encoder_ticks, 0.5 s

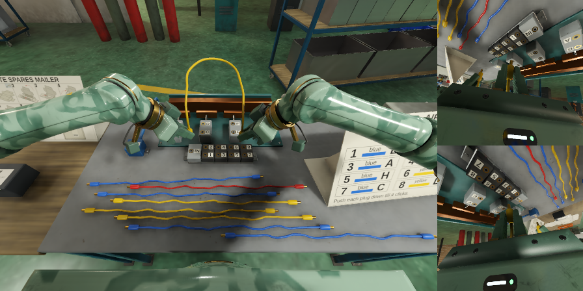R joints 70 44 -70 119 90 -78 35, 457 -74 204, 30 50 -82, -86 51 0, 14. L joints 75 48 -75 122 88 -73 40, 455 91 213, 34 -48 -81, 81 58 0, 14. Torso joints 393. Base. Head 0 52. Camera 123 0 573, 62 0 -78, 0 -100 0
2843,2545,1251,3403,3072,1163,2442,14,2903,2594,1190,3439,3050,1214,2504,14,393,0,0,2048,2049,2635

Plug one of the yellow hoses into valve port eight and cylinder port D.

2748,2529,1262,3214,3046,1287,2194,0,2896,2491,1200,3176,3048,1254,2387,0,393,0,0,2048,2048,2635
